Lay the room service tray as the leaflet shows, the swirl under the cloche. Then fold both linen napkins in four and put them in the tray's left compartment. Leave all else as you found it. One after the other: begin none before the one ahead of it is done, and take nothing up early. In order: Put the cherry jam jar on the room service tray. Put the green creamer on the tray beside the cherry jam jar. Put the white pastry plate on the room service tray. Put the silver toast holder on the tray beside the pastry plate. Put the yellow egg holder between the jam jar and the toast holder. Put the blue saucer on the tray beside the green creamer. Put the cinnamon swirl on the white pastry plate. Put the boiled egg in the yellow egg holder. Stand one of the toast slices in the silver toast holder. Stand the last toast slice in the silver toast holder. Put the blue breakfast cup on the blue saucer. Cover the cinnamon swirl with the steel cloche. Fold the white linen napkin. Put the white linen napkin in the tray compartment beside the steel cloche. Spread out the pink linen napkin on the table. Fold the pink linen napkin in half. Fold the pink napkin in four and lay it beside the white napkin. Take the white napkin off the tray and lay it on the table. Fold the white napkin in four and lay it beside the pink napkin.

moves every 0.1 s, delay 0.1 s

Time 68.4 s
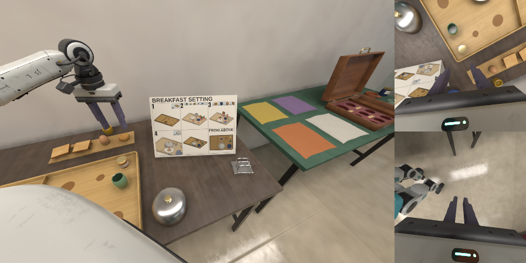C543 R612592213500600499598500482018e606534140 L441585366500600500402500518064e391534312 E537543

E584513
E550508
hold
hold
hold
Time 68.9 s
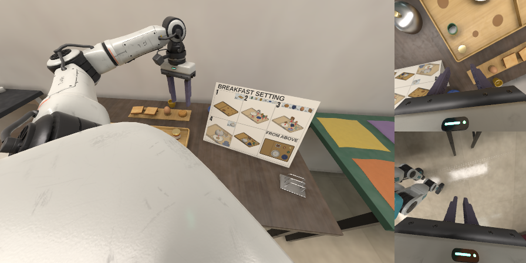C545 R603591183500600499589500455018e577533114 L483584378500600500411500545064e420533340 E554546

hold
hold
hold
L508501493500496500500
L518502486500493500500
L525503480500490500500
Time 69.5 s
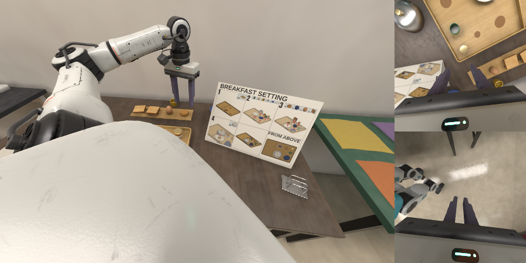C545 R603591182500600499589500454018e576533113 L487584375500600500409500541064e422532342 E554546

L529504477500488500500
L533504474500486500500
L535505472500485500500
L536505471499485499500
L536505472499485499500e526484508
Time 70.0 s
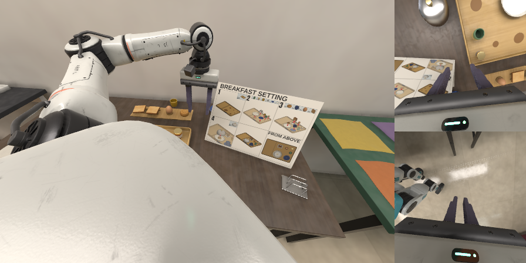C545 R603591182500600499589500454018e576533113 L505587361499600500401499515064e432526346 E554546

L536504472500485499500
L536504471500485499500
L536505471499485499500
L536505472499485499500
L536505472500485500500e539485501
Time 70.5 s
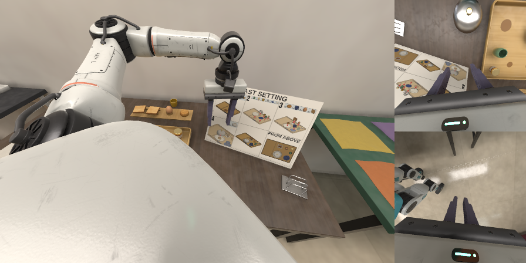C545 R603591182500600499589500454018e576533113 L525590345499600500401499487064e450519350 E554546

L536504472500485500500
L537504473500485499500
L538505474500485499500
L538506476500484499500
L540506478500484499500
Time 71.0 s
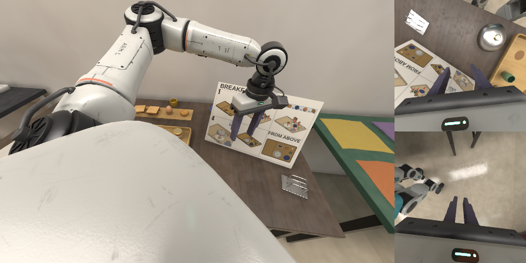C545 R603591182500600499589500454018e576533113 L546592331499600500409499458064e474513348 E554546

L541505479500484499500e542496488
L540506479500485499500e541496485
L540506479500485499500
L541506479500484499500
L541506479500484499500
